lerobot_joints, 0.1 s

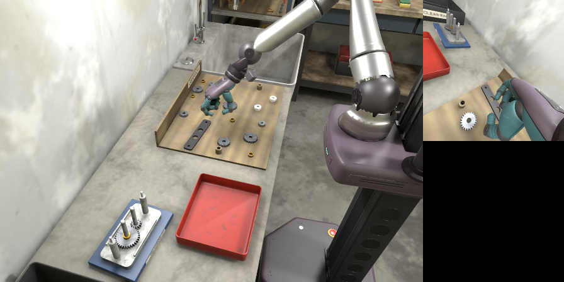R joints 71 55 60 111 -30 20 -27, 503 -82 980, -7 16 -98, 92 40 0, 18, tips 17 24 106, 17 70 108, 6 44 74, -10 40 66, -21 39 59. Torso joints 771. Base. Camera 357 810 1697, 13 -72 -68, -98 -20 1
{"j1.pos": 71.1, "j2.pos": 54.9, "j3.pos": 59.7, "j4.pos": 110.7, "j5.pos": -29.6, "j6.pos": 19.6, "j7.pos": -26.6, "grip.pos": 18, "thumb_x.pos": 16.6, "thumb_y.pos": 24.1, "thumb_z.pos": 106.3, "index_x.pos": 16.9, "index_y.pos": 69.8, "index_z.pos": 107.7, "middle_x.pos": 6.4, "middle_y.pos": 43.6, "middle_z.pos": 74.0, "ring_x.pos": -10.0, "ring_y.pos": 40.1, "ring_z.pos": 65.7, "little_x.pos": -21.1, "little_y.pos": 39.4, "little_z.pos": 59.2, "t1.pos": 771.1, "forward.pos": 0.0, "left.pos": 0.0, "turn_left.pos": 0.0}

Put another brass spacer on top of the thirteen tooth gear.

{"j1.pos": 78.3, "j2.pos": 61.1, "j3.pos": 59.8, "j4.pos": 108.2, "j5.pos": -31.6, "j6.pos": 23.2, "j7.pos": -34.3, "grip.pos": 18, "thumb_x.pos": 16.6, "thumb_y.pos": 24.0, "thumb_z.pos": 106.3, "index_x.pos": 16.6, "index_y.pos": 69.7, "index_z.pos": 107.7, "middle_x.pos": 6.4, "middle_y.pos": 43.7, "middle_z.pos": 73.9, "ring_x.pos": -10.1, "ring_y.pos": 40.0, "ring_z.pos": 65.9, "little_x.pos": -20.7, "little_y.pos": 39.2, "little_z.pos": 58.8, "t1.pos": 771.1, "forward.pos": -0.2, "left.pos": 0.0, "turn_left.pos": 0.0}
